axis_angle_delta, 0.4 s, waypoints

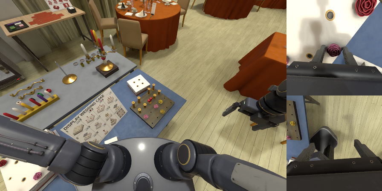R 198 -436 382, 0 0 -100, -57 -82 0, 110. L 171 612 80, 0 0 -100, 96 -27 0, 49. Base. Head -1 56. Camera 42 -1 829, 56 -2 -83, -3 -100 0

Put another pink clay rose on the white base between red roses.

right position: 0.0 0.0 0.0
left position: 0.2 -0.3 2.9; rotation: 0.21 -0.98 -0.01 0.1
base: 0.0 0.0 0.0
